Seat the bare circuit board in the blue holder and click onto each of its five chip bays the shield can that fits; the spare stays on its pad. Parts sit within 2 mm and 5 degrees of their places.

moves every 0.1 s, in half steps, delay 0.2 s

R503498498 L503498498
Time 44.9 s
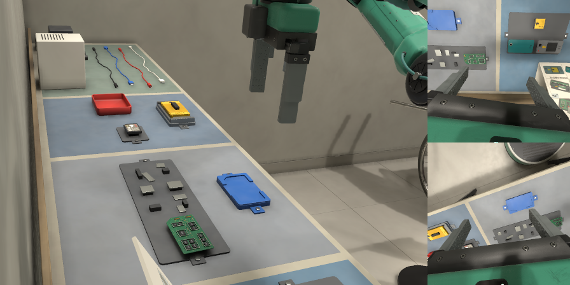C523 R539551483499600499522500402110e600512552 L525545390500600499522499402110e563502307

hold
R503500500500502500500
R501502504498506501500
R501504507497510500500
R502508509494514499500e505516506
R500512510494518499500e509518508
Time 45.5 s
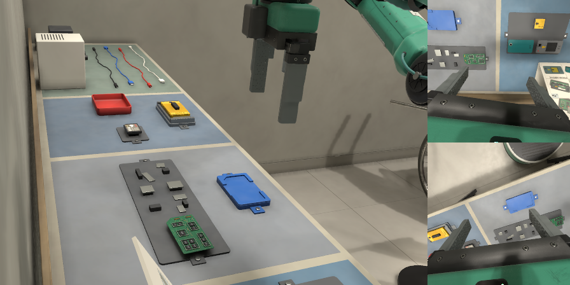C523 R539552484499600498519499402110e600513552 L525545390500600499522499402110e563502307

R499514511493522501500e507526509
R497518510492526499500
R495522509490528497500
R493526508490528497500e500540510
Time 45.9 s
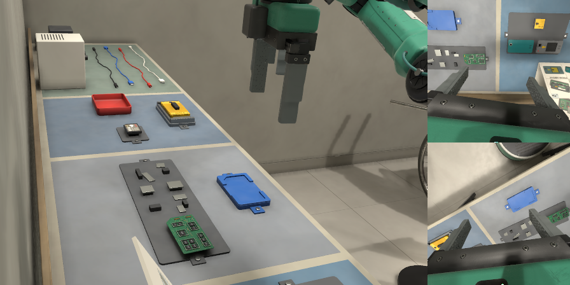C523 R538555486499600493505493400110e602518554 L525544390500600499522499402110e563502307

R494528505489530496500e499542508
R494530499489532493500e492550509
R492534493489532493500e486556508
R488538489489532493500e477560503
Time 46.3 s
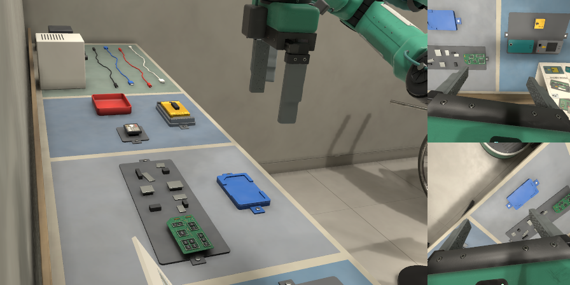C523 R536561487500599485483486403110e602528557 L525545390500600499522499402110e563502307

R488538482491532492500e474558503
R484536474491530489500e463558499
R484536467491528489500e457556494
R483534460494528489500e453556489
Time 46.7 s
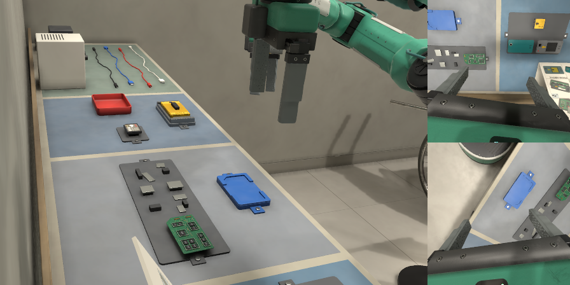C523 R533569484502597478459480411110e598539558 L525545390500600499522499402110e563502307

R484532454497526490500e446546484 Le498498504
R485528448498524488500e444536484
R481526441500526490500e436534477
R480524439503524490500e432522472 L502498499
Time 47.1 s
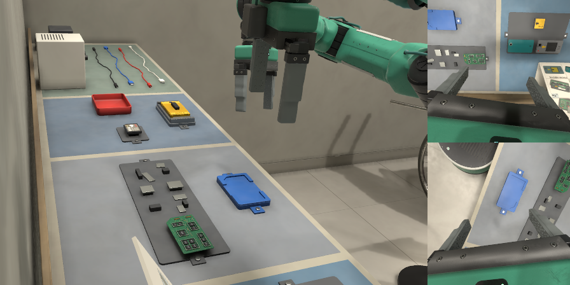C523 R529577476506596473442481421110e589550556 L525545390501600499522499402110e563501307

R485520443505520491500e438510473
R486514444508520494500e438500470
R489512447509520495500e442494469
R490510449512518496500e440488466
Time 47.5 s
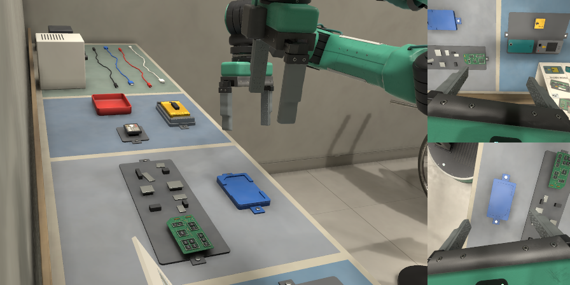C523 R525582464508596475428488432110e576554551 L525545390501600499522499402110e563501307

R491508453513516497500e445482469
R490504459513516500500e451478470
R493502465514516502500e455474469
R494500469514516502500e461470470 Le497496502
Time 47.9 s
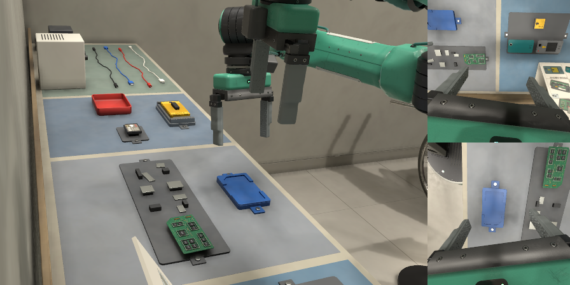C523 R522584453508598482419496441110e563552544 L525545390501600499522499402110e563502307

R494500474512516503500e466470473 Le500500500
R494500479511514504500e473472476
R494498482511512504500e474470474
R494498487511510504500e478474479
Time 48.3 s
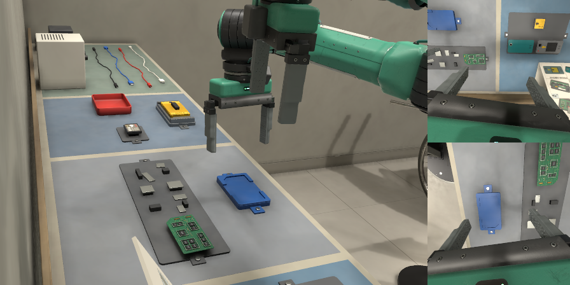C523 R520585447505600491413500451110e555545538 L525545390501600499522499402110e563501307

R497498490509508505500e484478482
R498496491507508505500e488482489
R499498496504506502500e491488489
R500498497
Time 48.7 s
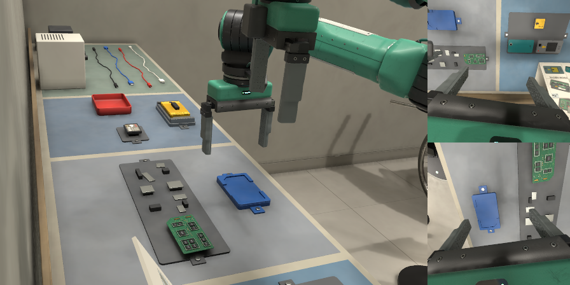C523 R518585445501600498409500458110e551540533 L525545390501600499522499402110e564501307

R500498497501500502500
hold
hold
hold
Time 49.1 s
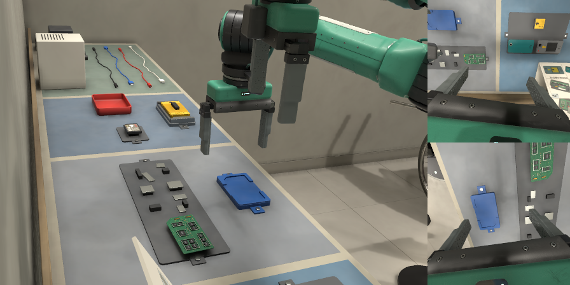C523 R518585444500600500409500460110e550538532 L525545390501600499522499402110e563501307

hold
R504498499
R506496498
hold
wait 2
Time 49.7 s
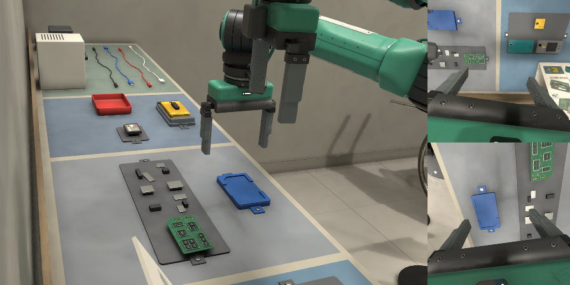C523 R518584444500600500409500459110e550538532 L525545390500600499522499402110e564501307

R495502484500500500466
R484508467
R472516448
R462522433
R456524422
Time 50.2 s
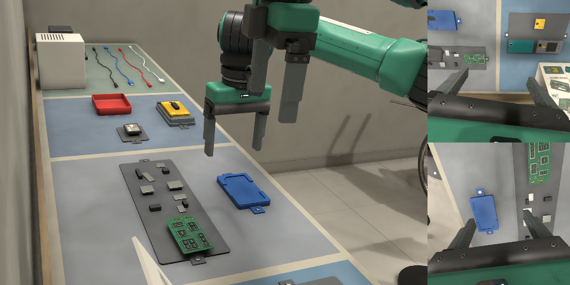C523 R517585441500600500409500459078e547538529 L525545390500600499522499402110e564501307

R455524421
R456530422e449504420
R459538425
R467550439
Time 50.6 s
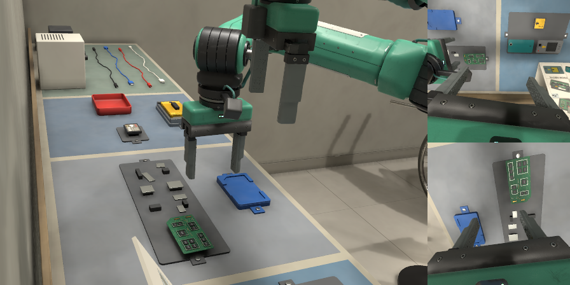C523 R507591426501600500409501459076e535539515 L525545390501600499522499402110e563501307

R478560459
R490552477
R498536491
R503518498
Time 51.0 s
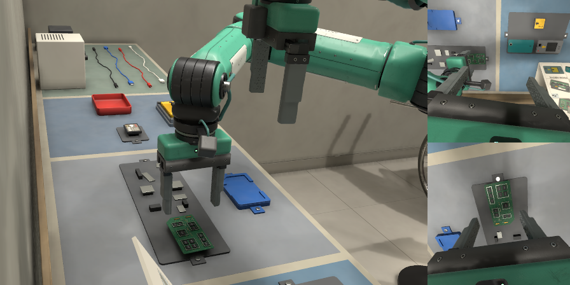C523 R500601413501600500409501459076e528542503 L525545390500600499522499402110e564501307

hold
hold
hold
R502510499501500502494
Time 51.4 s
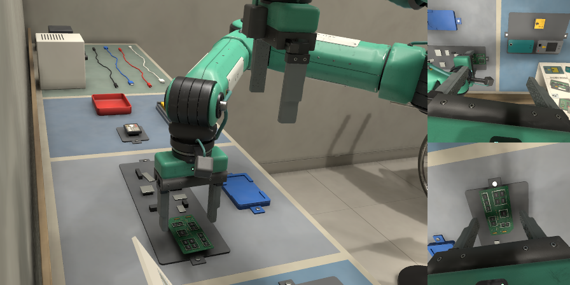C523 R499607412500600500409500459076e527545501 L525545390500600499522499402110e564501307

R503524498502500503500
R503524498
R503516498
hold
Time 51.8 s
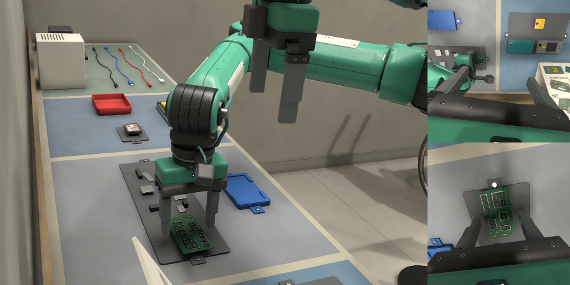C523 R499610412499600501409499459070e527546501 L525545390500600499522499402110e564501307

R503500500
hold
hold
R502498499501500502478
hold
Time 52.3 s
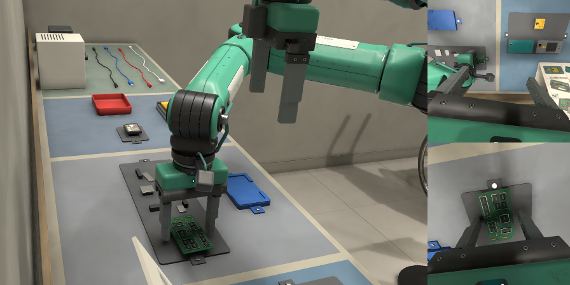C523 R499612412499600501409499459070e527547501 L525545390500600499522499402110e564501307

hold
hold
hold
R502492499
R504484502
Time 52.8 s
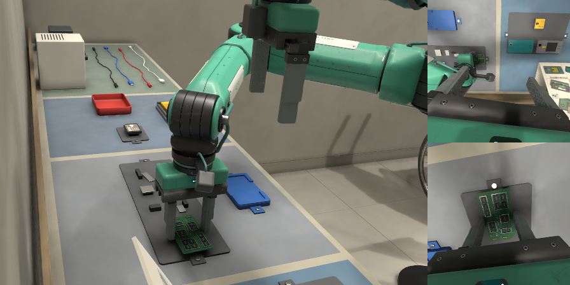C523 R499612412498600501409499459053e527547501 L525545390500600499522499402110e564501307

R516476520
R529476543499500498500
R542482566499502498500
R550490583e545492576
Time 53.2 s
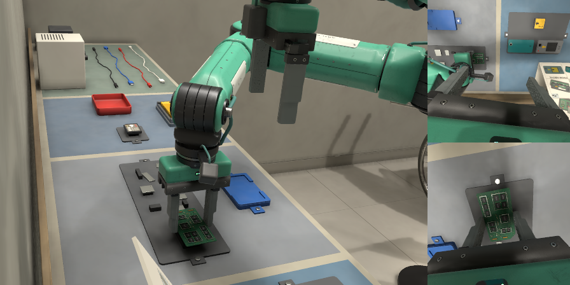C523 R501608415498600501409499459053e528546503 L525545390501600499522499402110e564501307

R554496587
R554498587500502497500
R553498586
R553498586499502498500
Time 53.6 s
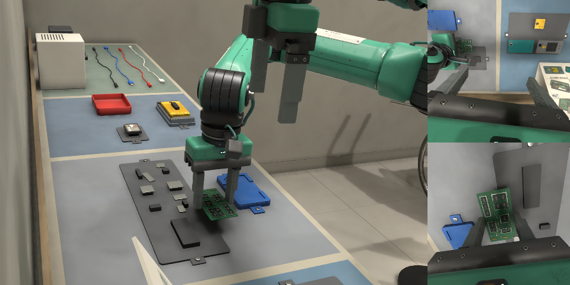C523 R511607432499600500408499460053e538545519 L525545390500600499522499402110e564501307

R552500581500502500500
R547504572
R533510551502502499500
R519514531
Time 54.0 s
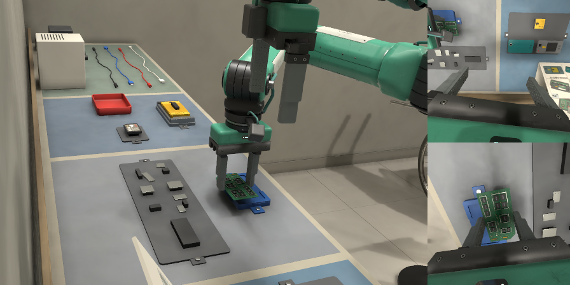C523 R522607451499600500408499462053e554546536 L525545390500600499522499402110e564501307

R510510513
hold
hold
hold
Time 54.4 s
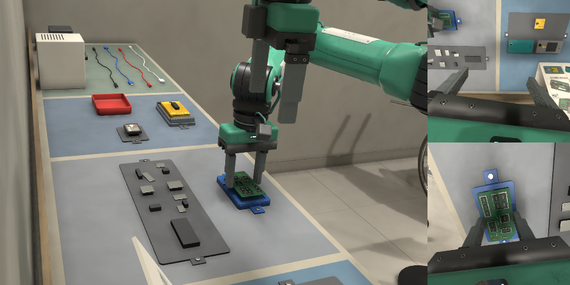C523 R525610457500600500407500462053e561548543 L525545390501600499522499402110e564501307

R502506499
R503512500500500503500
R503512500
R502508499501502502500
hold
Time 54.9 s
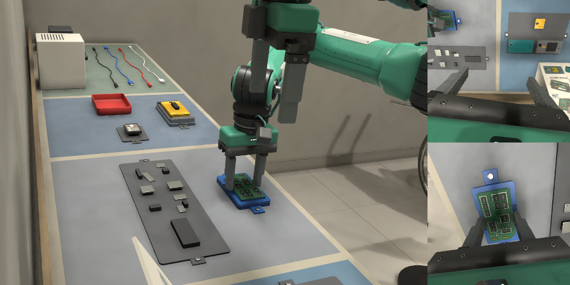C523 R525612457499600500407499462053e562548543 L525545390501600499522499402110e564501307

R502500499
hold
hold
R502500499500500500510
R502500499500500500509
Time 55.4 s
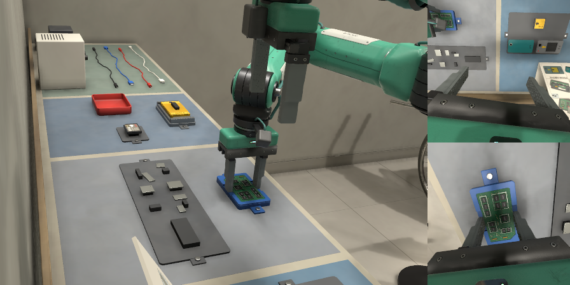C523 R525613457499600501407499463053e561549543 L525545390500600499522499402110e564501307

hold
hold
R502494499
R502484499e499488498
R491474505
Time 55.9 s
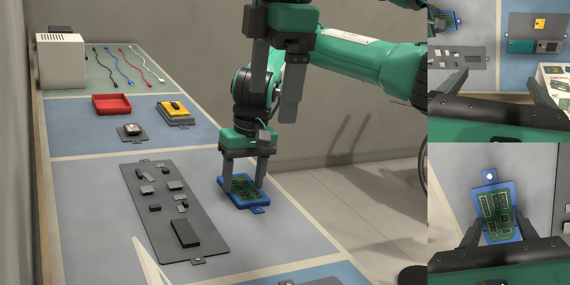C523 R525613457499600501407499463062e561549543 L525545390500600499522499402110e564501307

R468470515500502500500
R443478525500506500500
R423488535500508500500
R414496540500510500465
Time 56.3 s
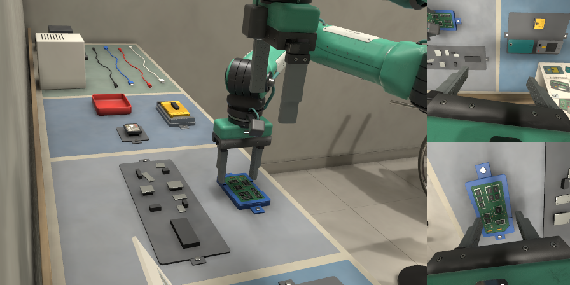C523 R520608459499600501407499464062e562546543 L525545390500600499522499402110e563501307

R410498541500510500500
R411498540498508501500
R410498541498508501500
R414500540501508502500e473496478
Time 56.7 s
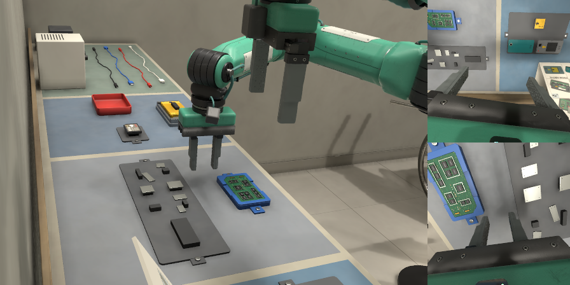C523 R502607468500600500404500471027e560547542 L525545390500600499522499402110e563501307

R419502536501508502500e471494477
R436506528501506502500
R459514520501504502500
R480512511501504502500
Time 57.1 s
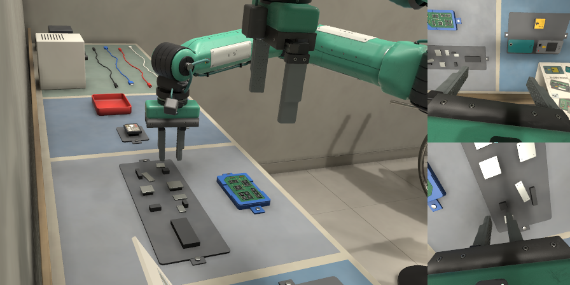C523 R483608476500600500403500476027e556546538 L525545390500600499522499402110e564501307

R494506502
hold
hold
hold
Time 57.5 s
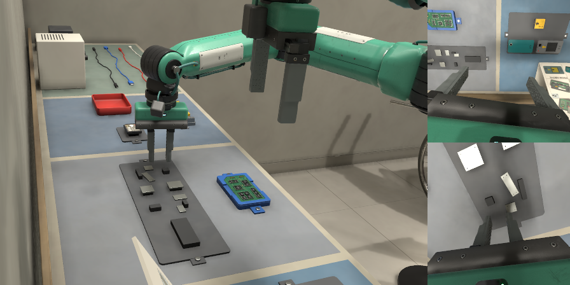C523 R479610478500600500402500478027e553547536 L525545390500600499522499402110e564501307

R490488490500490500500
R478484482500482500500
R473494478498480501500
R478506482498484501500
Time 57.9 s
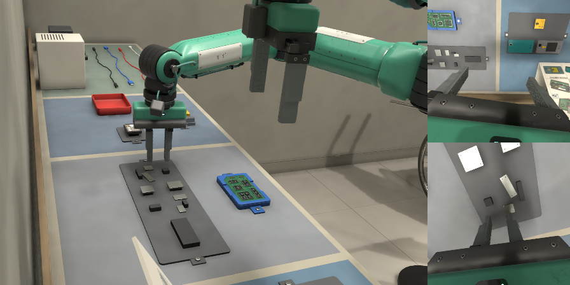C523 R477609477500600500403500474027e552547535 L525545390500600499522499402110e564501307

R490506490500490500500
R499500496
R502498499
hold
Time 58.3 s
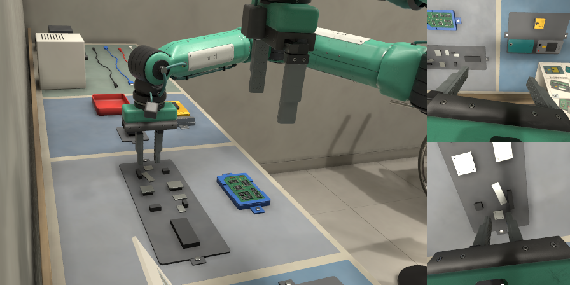C523 R473610474500600500407500464027e548547532 L525545390501600499522499402110e564501307

hold
R502502499
R502508499
R503514500
R504516499
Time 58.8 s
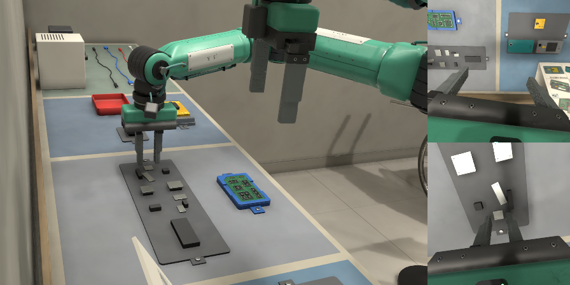C523 R473610474500600500407500464027e548547531 L525545390500600499522499402110e564501307

R504510499501500502500
R502502499
hold
hold
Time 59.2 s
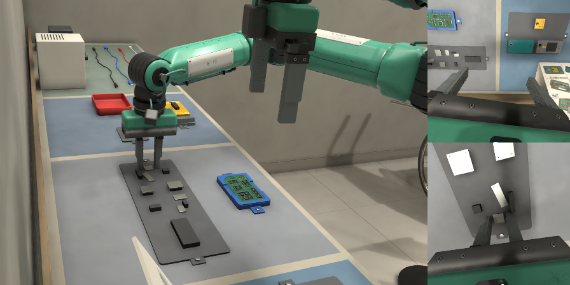C523 R473614474500600500407500464027e548548531 L525545390501600499522499402110e564501307

R502496499500500500488
hold
hold
hold
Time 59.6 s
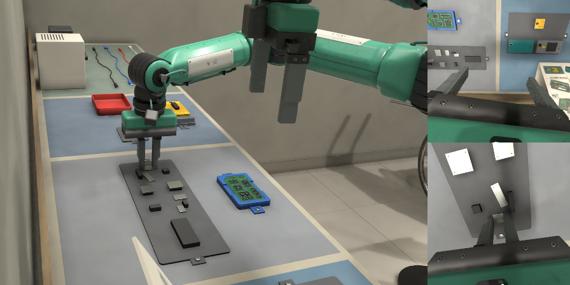C523 R473614474500600500407500464018e548548531 L525545390500600499522499402110e564501307

R503496498
R503486498
R506474498
R525468490
R551468480
R576478470
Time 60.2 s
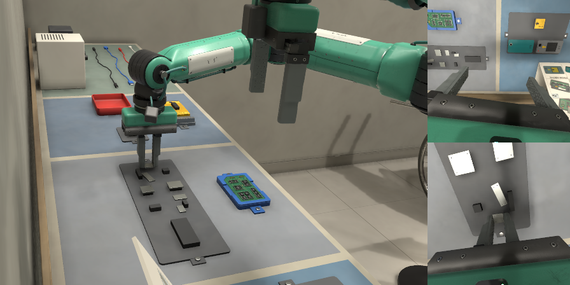C523 R474611474500600500407500464019e548548532 L525545390501600499522499402110e564501307

R592488465500498500500e526494523
R601496463e525496521
R603498462502498499500e523498520 Le496508501
R603500462e518498514
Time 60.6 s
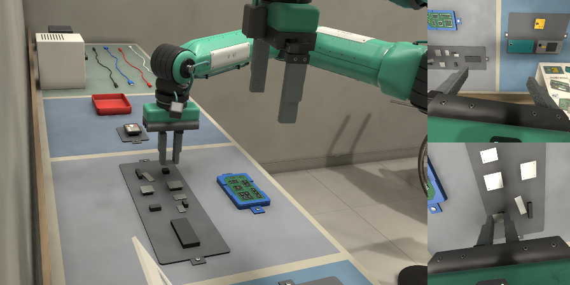C523 R488607469499600500407499464019e554546536 L525545390501600499522499402110e564501307

R600498462
R595498463500498500500
R586502467
R564512477
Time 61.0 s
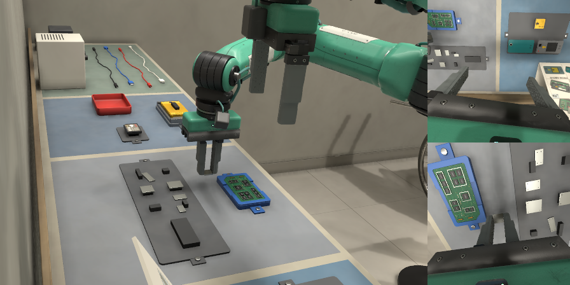C523 R509607461498600501407499463019e559546540 L525545390501600499522499402110e563503307

R537516486
R518512494
hold
hold
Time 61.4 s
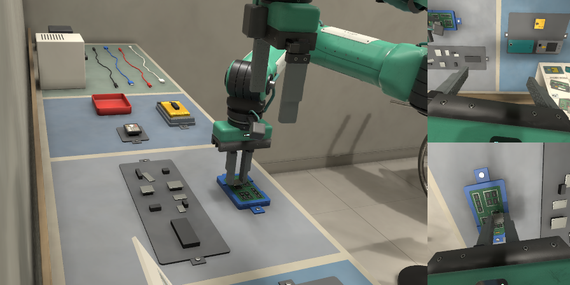C523 R522609456498600501407499462019e560547541 L525545390500600499522499402110e563502307

hold
R502500499
R502504499
R502506499
hold
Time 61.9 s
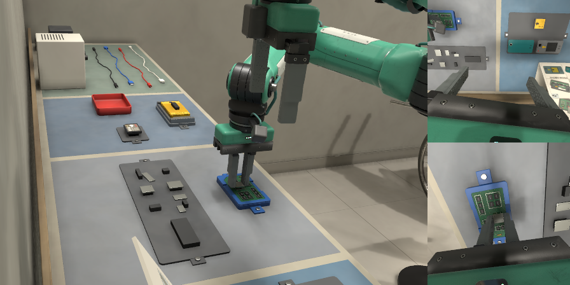C523 R523610456498600501407499462019e560547541 L525545390500600499522499402110e563502307

R503500498
hold
hold
hold
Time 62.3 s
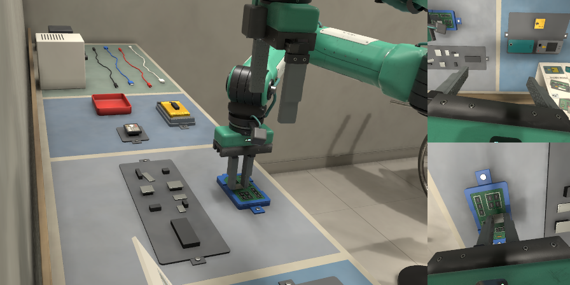C523 R523611456498600501407499462019e560547541 L525545390500600499522499402110e563502307

R503498500500500500510
R503498500500500500505
hold
hold
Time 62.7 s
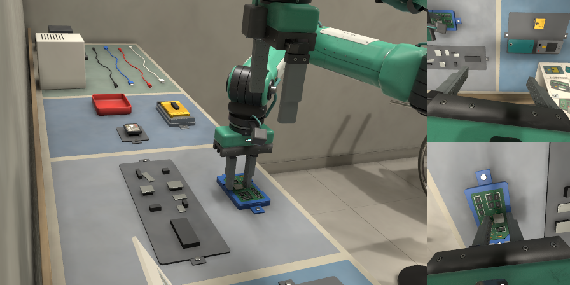C523 R523611456499600501407499462028e560547541 L525545390500600499522499402110e563502307

R502496499
R502490499
R502488499
hold
hold
